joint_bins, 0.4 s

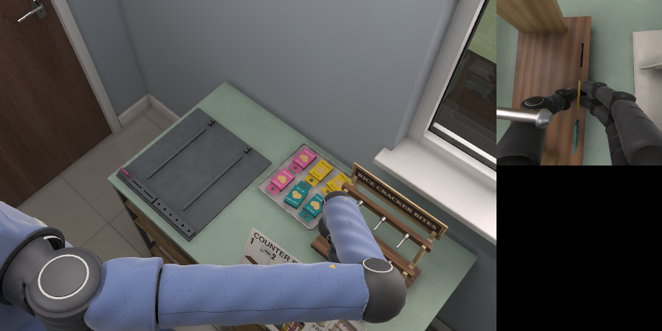R joints 81 59 -123 93 -59 -27 -41, 651 -628 60, 6 -36 -93, -97 20 -14, 0, tips 0 -12 177, 15 10 178, -15 10 178. Torso joints 904. Base. Camera 18 -694 1620, 43 31 -85, 52 -85 -4

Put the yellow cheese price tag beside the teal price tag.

127 129 128 128 131 126 127 0 128 128 128 128 129 128 128 128 128 128 128 128 128
